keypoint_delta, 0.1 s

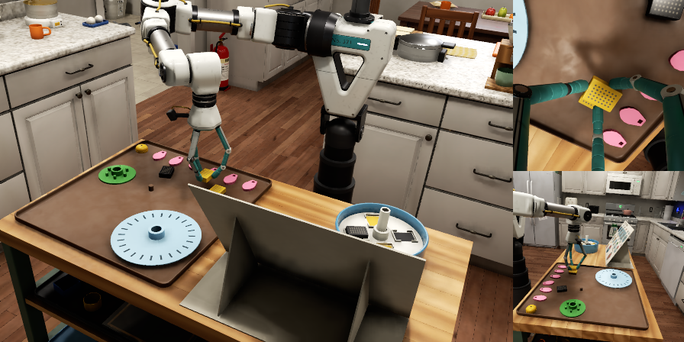R -106 666 1124, 0 100 0, 46 0 89, 33, tips 0 -22 198, 21 11 199, -21 11 199. Base. Camera 728, 3 50 87, 100 -5 0

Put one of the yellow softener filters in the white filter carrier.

R566483454509501512491501487t500506498i487494496m513494496 B500500500
